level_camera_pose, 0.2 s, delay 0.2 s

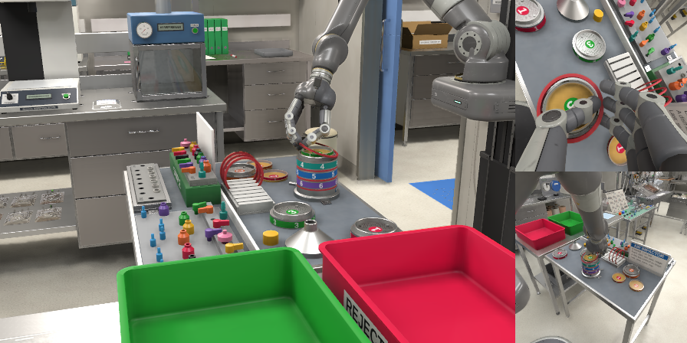R 112 388 1500, -32 81 -49, -95 -22 24, 1, tips 0 -12 175, 30 6 176, 0 12 178, -30 4 176. Base. Camera 539, 0 30 95, 100 1 0
R528597625468581451405478524001t500500500i500500500m500500500r500500500 B500500500

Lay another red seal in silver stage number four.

R527598625468581451405478524007t500496500i500504500m500504500r500504500
